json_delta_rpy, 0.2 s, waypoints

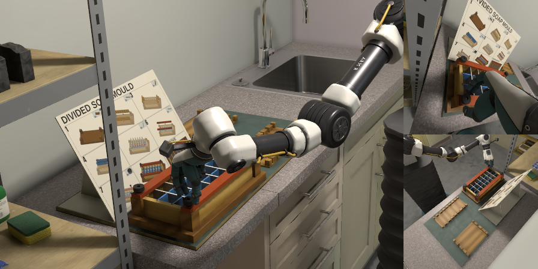R 571 -361 120, 0 -1 -100, -23 -97 1, 38, tips 12 20 124, 24 72 125, 7 72 125, -10 40 59, -21 39 54. Base. Camera 1407 628 815, -62 -68 -39, -73 69 -6

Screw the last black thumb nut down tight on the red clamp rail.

{"arm": {"position": {"x": -1.2, "y": 0.1, "z": 10.0}, "rotation": {"roll": 0.1, "pitch": 0.1, "yaw": 4.5}, "thumb": {"thumb_x": 2.0, "thumb_y": 1.0, "thumb_z": 0.0}, "index": {"index_x": -0.3, "index_y": 1.0, "index_z": 0.0}, "middle": {"middle_x": -0.1, "middle_y": 0.2, "middle_z": 0.8}, "ring": {"ring_x": -0.1, "ring_y": 0.3, "ring_z": 3.0}, "little": {"little_x": -0.3, "little_y": 0.3, "little_z": 2.3}}, "base": {"forward": 0.0, "left": 0.1, "turn_left": 0.0}}
